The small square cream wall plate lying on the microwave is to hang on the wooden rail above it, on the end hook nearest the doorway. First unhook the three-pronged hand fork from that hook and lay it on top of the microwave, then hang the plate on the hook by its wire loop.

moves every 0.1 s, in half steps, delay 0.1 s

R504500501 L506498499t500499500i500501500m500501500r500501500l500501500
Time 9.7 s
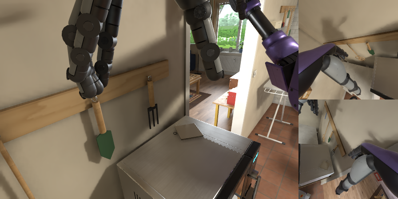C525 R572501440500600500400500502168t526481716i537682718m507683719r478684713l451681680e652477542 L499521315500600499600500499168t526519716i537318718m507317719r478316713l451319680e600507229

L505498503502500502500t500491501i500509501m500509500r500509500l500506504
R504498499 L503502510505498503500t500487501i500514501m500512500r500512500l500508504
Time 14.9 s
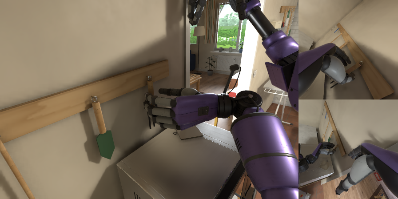C525 R572501440500600500400500502168t526481716i537682718m507683719r478684713l451681680e653477542 L499569405431501572572500569055t527459718i536379719m507377719r478378713l452373691e579618270

L492498513t500496500i500505500m500504500r500505500l500505500
L499498506t500496500i500505500m500504500r500505500l500505500
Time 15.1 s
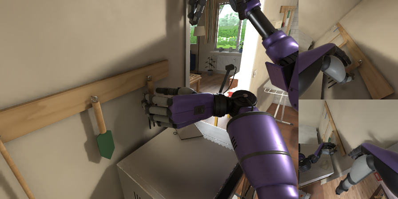C525 R572501440500600500400500502168t526481716i537682718m507683719r478684713l451681680e653477542 L497569407430500572572500570050t527456718i536382719m507379719r478381713l452377691e579619273

Lt499496500i500505500m500504500r500505500l500505500
Lt499496500i500505500m500504500r500505500l500505500
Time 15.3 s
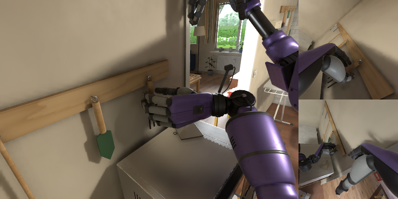C525 R572501440500600500400500502168t526481716i537682718m507683719r478684713l451681680e653477542 L496569408430500572572500570044t527454718i536385719m507382719r478385713l452380691e579619274

Lt500495500i500505500m500504500r500505500l500505500
Lt500495500i500505500m500504500r500505500l500506500
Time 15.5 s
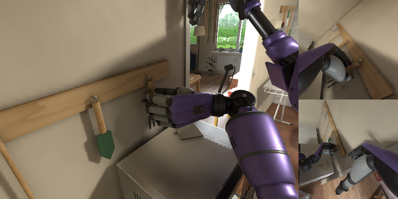C525 R572501440500600500400500502168t526481716i537682718m507683719r478684713l451681680e653477542 L497569408430500572572500570039t526452718i536389719m507385719r478388713l452383691e579619274

Lt500495500i500505500m500504500r500505500l500506500
Lt500495500i500505500m500504500r500505500l500506500
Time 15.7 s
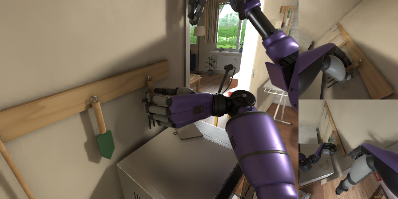C525 R572501440500600500400500502168t526481716i537682718m507683719r478684713l451681680e653477542 L497569408430500572572500570033t526448718i536392720m507387719r478391713l452387691e579619274

Lt500495500i500505500m500504500r500505500l500506500
Lt500495500i500505500m500504500r500505500l500506500
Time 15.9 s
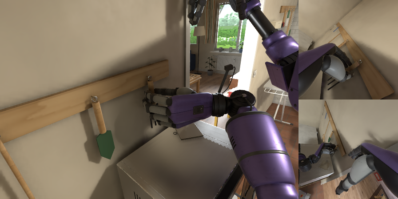C525 R572501440500600500400500502168t526481716i537682718m507683719r478684713l451681680e653477542 L497569408430500572572500570027t526445718i536395720m507390719r478394713l452391691e579619274

Lt499500500i500501500m500504500r500505500l500506500
Lm500504500r500505500l500506500
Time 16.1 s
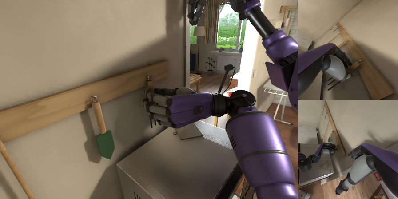C525 R572501440500600500400500502168t526481716i537682718m507683719r478684713l451681680e653477542 L497569408430500572572500570024t526444718i536396720m507392719r478398713l452395691e579619274

Lt500500499m500504500r500505500l500506500
Lm500504500r500505500l500506500
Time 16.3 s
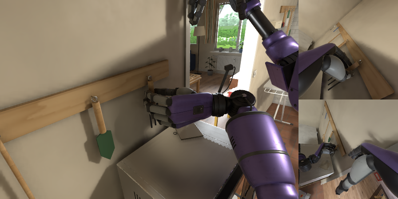C525 R572501440500600500400500502168t526481716i537682718m507683719r478684713l451681680e653477542 L497569408430500572572500570024t526445718i536396720m507395719r478401713l452399691e579619274

Lt500499500m500504501r499500500l500505500
Lm500504500r500499500
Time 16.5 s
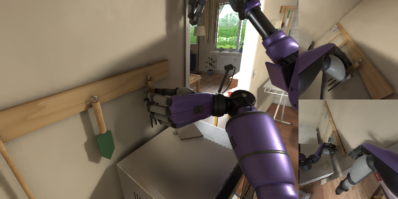C525 R572501440500600500400500502168t526481716i537682718m507683719r478684713l451681680e653477542 L497569408430500572572500570023t526446718i536396720m507398719r478403713l451403691e579619274

Lm500505500
Lt500494499i500503499m500501499r500501500l500495500
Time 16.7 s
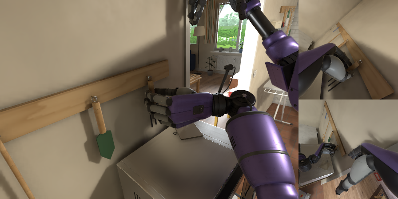C525 R572501440500600500400500502168t526481716i537682718m507683719r478684713l451681680e653477542 L497569408430500572572500570022t526446718i536396720m507399720r478402713l451405691e579619274

Lt501487497i500506498m500502498r500502499
Lt501482495i500509497m500503497r500503499
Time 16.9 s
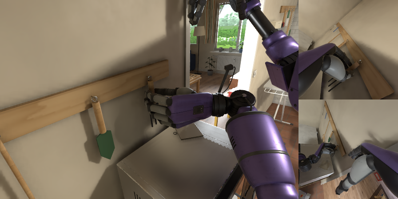C525 R572501440500600500400500502168t526481716i537682718m507683719r478684713l451681680e653477542 L497569408430500572572500570021t526445718i536397719m507399720r478402713l452402691e579619274

L504494501t502482495i500509497m500505498
L502490500t501482495i500510497m500506498l500501500
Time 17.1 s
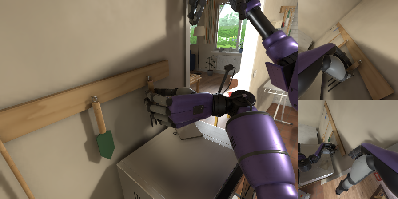C525 R572501440500600500400500502168t526481716i537682718m507683719r478684713l451681680e653477542 L497569408430500572572500570019t526443718i537397719m507399719r478403713l451400691e579619274

L504488499
L506490499i499510497
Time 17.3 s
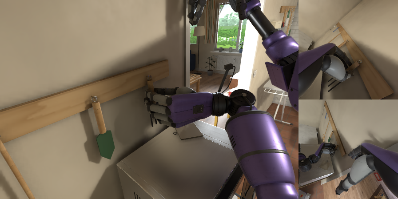C525 R572501440500600500400500502168t526481716i537682718m507683719r478684713l451681680e653477542 L496568408430500572572500570019t526443718i537398719m507399719r478403713l451400691e579619274

L509494495
L513496490
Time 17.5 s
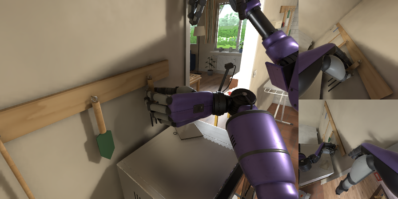C525 R572501440500600500400500502168t526481716i537682718m507683719r478684713l451681680e653477542 L497568407430500572572500570019t526443718i537398719m507399719r478403713l451401691e579619274

L522498481e515528488
L529498474e522542487
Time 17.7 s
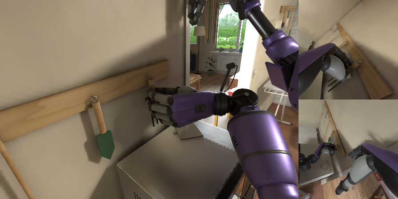C525 R572501440500600500400500502168t526481716i537682718m507683719r478684713l451681680e653477542 L498568406430500572572500570019t526443718i537398719m507400719r478403713l451401691e579619273

L534502469494504501500e520528467
L534500469488508502500
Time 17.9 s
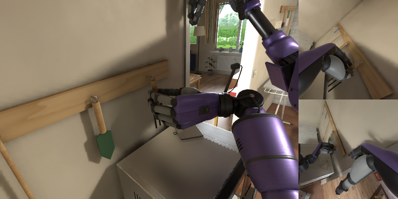C525 R572501440500600500400500502168t526481716i537682718m507683719r478684713l451681680e653477542 L501568403431501572572501569019t526443718i537398719m507400719r478403713l451401691e581623272

L531506474480512499500
L525508476476516499500
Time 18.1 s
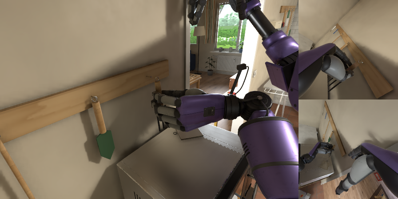C525 R572501440500600500400500502168t526481716i537682718m507683719r478684713l451681680e653477542 L505569399433505574574505567019t526443718i537398719m507400719r478403713l451401691e582624267

L522510481472518500500e503458417
L522512483467520498500e503448415
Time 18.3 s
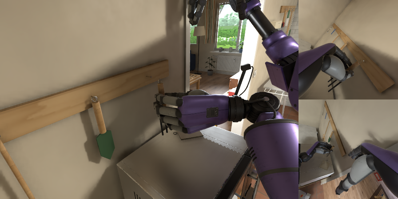C525 R572501440500600500400500502168t526481716i537682718m507683719r478684713l451681680e653477542 L507571397438513577578510561019t526443718i536398719m507400719r478403713l451401691e582621260

L522512481467520498500e507448418
L522512481467520498500e508442422
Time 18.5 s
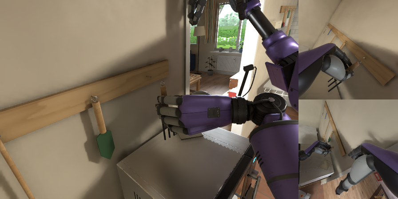C525 R572501440500600500400500502168t526481716i537682718m507683719r478684713l451681680e653477542 L510573396443523579582517554019t526443718i536398719m507400719r478403713l451401691e582615252

L524514481467522498500
L524514483467522498500
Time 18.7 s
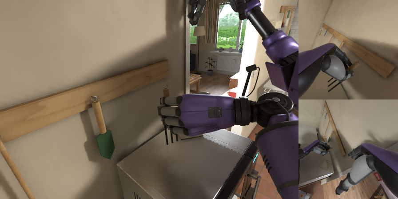C525 R572501440500600500400500502168t526481716i537682718m507683719r478684713l451681680e653477542 L512576394449533580586523545019t526443718i536398719m507400719r478403713l451401691e583609244

L522514481468522500500
L524514483468522500500
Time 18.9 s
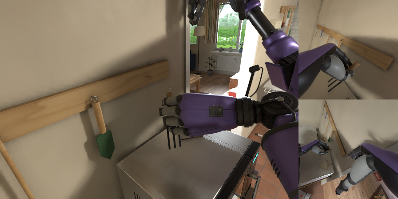C525 R572501440500600500400500502168t526481716i537682718m507683719r478684713l451681680e653477542 L515579392456543579589527535019t526443718i536398719m507400719r478403713l451401691e584603237

L524514481468522500500e515436444
L524514481468522500500
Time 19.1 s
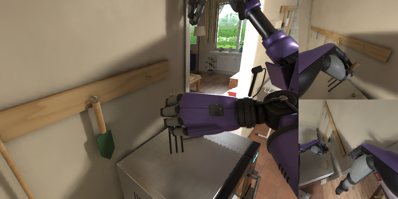C525 R572501440500600500400500502168t526481716i537682718m507683719r478684713l451681680e653477542 L517581390462552576592531525019t526443718i536398719m507400719r478403713l451401691e585597230

L524516481467522498500
L524516481469522498500
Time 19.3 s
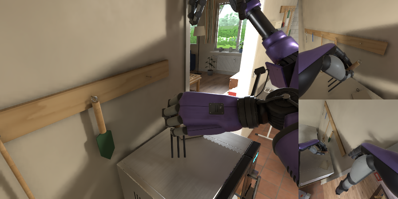C525 R572501440500600500400500502168t526481716i537682718m507683719r478684713l451681680e653477542 L520584387468561572593534513019t526443718i536398719m507400719r478403713l451401691e587590225

L523516479470524500500
L523516479470524500500
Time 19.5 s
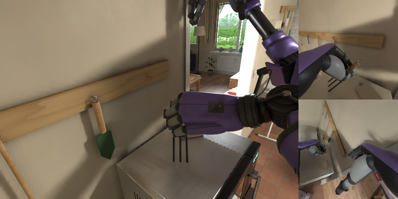C525 R572501440500600500400500502168t526481716i537682718m507683719r478684713l451681680e653477542 L522587385474569567594534502019t526443718i536398719m507400719r478403713l451401691e588584221

L523516477470524500500e513446474
L523518479470524500500
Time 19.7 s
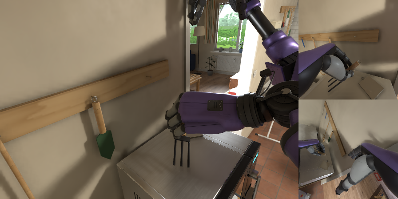C525 R572501440500600500400500502168t526481716i537682718m507683719r478684713l451681680e653477542 L525590382480577561593534489019t526443718i536398719m507400719r478403713l451401691e590578217

L523516479472522500500
L523516479472522500500
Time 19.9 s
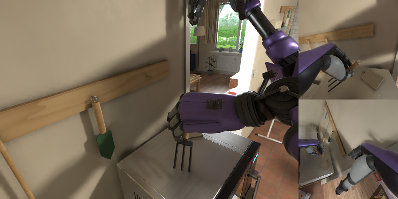C525 R572501440500600500400500502168t526481716i537682718m507683719r478684713l451681680e653477542 L527593380485583553592532476019t526443718i536398719m507400719r478403713l451401691e591572215

L521518479472524500500
L521520479472524500500
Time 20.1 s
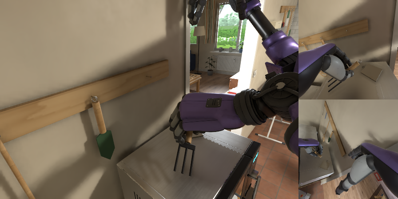C525 R572501440500600500400500502168t526481716i537682718m507683719r478684713l451681680e653477542 L530595377489589545589529465019t526443718i536398719m507400719r478403713l451401691e592567213

L523520477474524500500
L523520477474524500500
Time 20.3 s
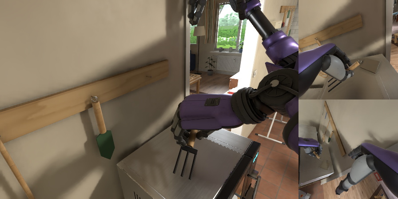C525 R572501440500600500400500502168t526481716i537682718m507683719r478684713l451681680e653477542 L532598374493593536585524454019t526443718i536398719m507400719r478403713l451401691e592563213

L523518477474526500500e492478513
L521518479474526500500e488478518
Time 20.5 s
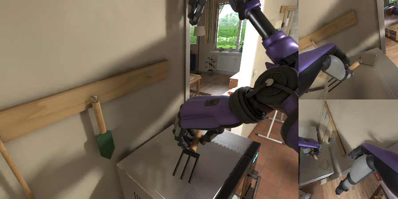C525 R572501440500600500400500502168t526481716i537682718m507683719r478684713l451681680e653477542 L535601371496596527580519443019t526443718i536398719m507400719r478403713l451401691e593560213

L521520479474524500500e487482520
L522526481476522499500
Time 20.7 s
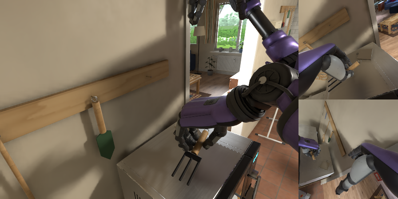C525 R572501440500600500400500502168t526481716i537682718m507683719r478684713l451681680e653477542 L537604368498598518574513434019t526443718i536398719m507400719r478403713l451401691e592557214

L518528483480518499500
L514530486484516500500
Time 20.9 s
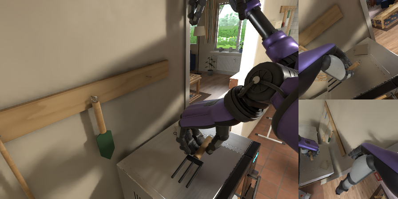C525 R572501440500600500400500502168t526481716i537682718m507683719r478684713l451681680e653477542 L539607365500600509568507427019t526443718i536398719m507400719r478403713l451401691e592555215

L513536488488512500500
L509538493492508499500
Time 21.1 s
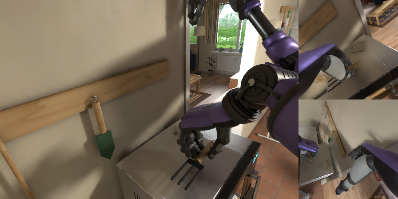C525 R572501440500600500400500502168t526481716i537682718m507683719r478684713l451681680e653477542 L540611363500600503563502423019t526443718i536398719m507400719r478403713l451401691e591554216

L506532497
L504522499
